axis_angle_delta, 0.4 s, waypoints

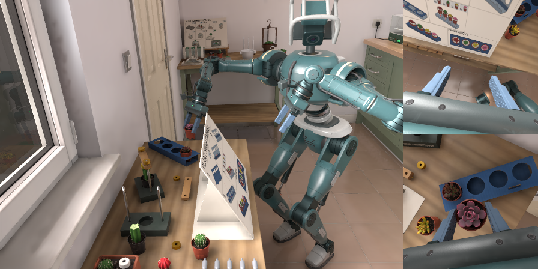R 558 -219 883, 47 5 -88, 11 -99 1, 54. L 420 215 1005, 41 -29 -86, -57 -82 0, 75. Base. Camera 1224 983 1475, -47 -78 -41, -84 54 -6

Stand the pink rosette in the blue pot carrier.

right position: 9.2 -13.1 -1.6; rotation: -0.02 0.02 -1.00 6.4; gripper: 5.2
left position: 0.0 0.0 0.0
